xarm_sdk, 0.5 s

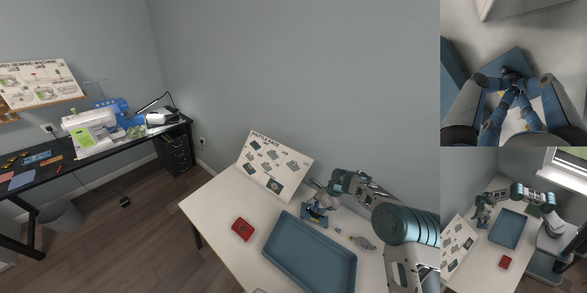R 651 106 820, 1 1 -100, 49 -87 0, 24, tips 0 -22 157, 22 0 157, 0 21 157, -9 0 157. Base. Camera 4 221 1565, 58 53 -62, 67 -74 0
arm.set_servo_cartesian([651.2, 105.7, 819.6, -179.9, -0.8, 29.1])
arm.set_gripper_position(125)
arm.move_thumb(0.0, -22.0, 156.6)
arm.move_index(21.6, 0.0, 157.0)
arm.move_middle(0.0, 20.5, 156.5)
arm.move_ring(-8.8, 0.0, 157.3)
base.move(0.0, 0.0, 0.0)

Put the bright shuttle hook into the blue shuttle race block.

arm.set_servo_cartesian([651.7, 105.3, 808.6, -179.9, -0.8, 29.1])
arm.set_gripper_position(45)
arm.move_thumb(0.0, -15.4, 153.6)
arm.move_index(9.6, -1.0, 151.0)
arm.move_middle(-2.0, 10.5, 152.1)
arm.move_ring(2.7, 0.0, 150.8)
